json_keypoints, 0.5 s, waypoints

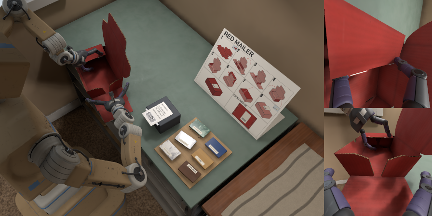R 429 26 796, 33 91 -24, 94 -34 -1, 126, tips 0 -102 127, 0 103 128. L 503 190 813, 69 -1 -73, 72 -10 69, 77, tips 0 47 147, 0 -46 146. Base. Camera -7 -754 1985, 39 37 -84, 69 -73 0
{"right": {"points": [389.4, -83.8, 825.4, 360.7, 50.7, 796.9, 497.9, 0.5, 796.1], "thumb": [0.0, -101.6, 126.5], "index": [0.0, 102.6, 128.5]}, "left": {"points": [420.3, 191.5, 900.4, 537.7, 185.4, 846.4, 468.1, 195.5, 780.3], "thumb": [0.0, 47.1, 146.5], "index": [0.0, -46.0, 146.4]}, "base": [0.0, 0.0, 0.000]}

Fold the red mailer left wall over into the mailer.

{"right": {"points": [399.2, -55.1, 826.4, 370.7, 79.4, 797.8, 507.8, 29.0, 797.1], "thumb": [0.0, -101.9, 126.0], "index": [0.0, 102.8, 128.0]}, "left": {"points": [420.6, 192.5, 897.9, 532.0, 187.5, 837.5, 472.1, 196.0, 782.1], "thumb": [0.0, 38.1, 145.5], "index": [0.0, -45.6, 146.4]}, "base": [-0.1, 0.0, 0.001]}
